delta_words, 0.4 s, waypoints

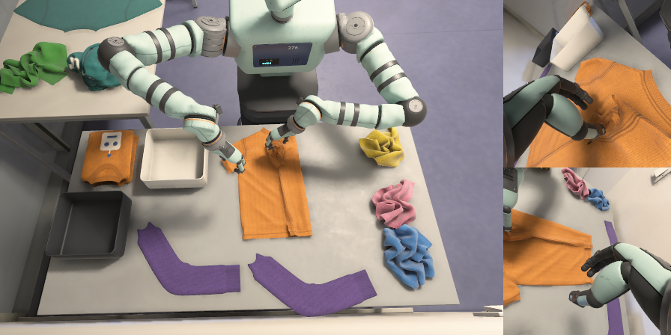R -86 823 402, -15 99 9, 82 17 -54, 36, tips 12 15 104, 18 64 105, 3 64 106. L 65 965 547, 0 100 0, 96 0 28, 37, tips 12 -14 104, 18 -64 105, 3 -64 106. Base. Camera 1797, -3 91 42, 100 3 0

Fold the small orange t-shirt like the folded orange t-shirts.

R right 0 close 1t500500500i500500500m500499500 L left 4 down 45 away 3 tipaway 0 open 1t500500500i500500500m500500500 B500500500
